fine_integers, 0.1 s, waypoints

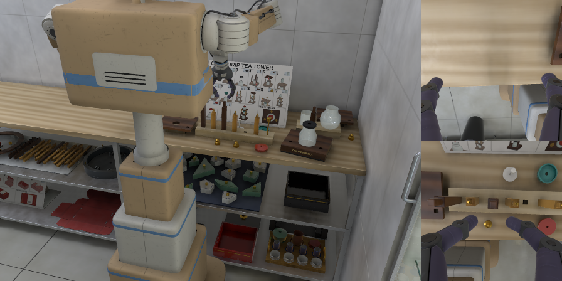R 429 -165 215, 26 -1 -97, -2 -100 0, 36, tips 0 -27 146, 0 26 146. L 428 310 182, 0 0 -100, 0 -100 0, 126, tips 0 75 146, 0 -74 147. Base. Camera -1037 -491 838, 84 22 -49, 25 -97 0
42880,-16505,21474,31116,-360,4141,3619,0,-2654,14575,0,2626,14631,42798,31005,18228,31406,-4,-7,12610,0,7457,14601,0,-7408,14653,0,0,0

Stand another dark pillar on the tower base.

43364,-16380,19974,31113,-351,4143,3723,0,-2654,14580,0,2715,14629,42870,30964,18262,31406,-3,10,12610,0,7457,14601,0,-7410,14652,-3,33,-7
